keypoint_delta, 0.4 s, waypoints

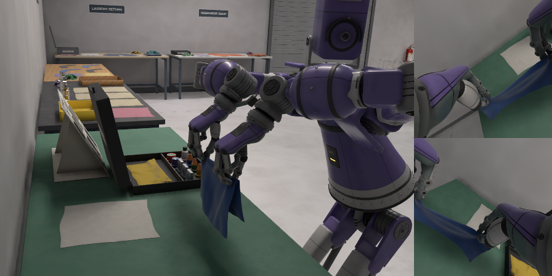R 3 345 1051, 0 100 0, -94 0 -34, 0, tips 15 41 123, 23 53 125, 6 52 124, -10 43 56. L 64 345 886, 0 100 0, 94 0 34, 0, tips 14 -37 124, 25 -48 125, 6 -52 124, -10 -43 56. Base. Camera 556, 1 27 96, 100 -3 0

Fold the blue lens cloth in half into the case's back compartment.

R498498501t501511496i499495498m500496498r500500500 L499499502499499499499499499t502488496i497508497m500502499r500500500 B500500500
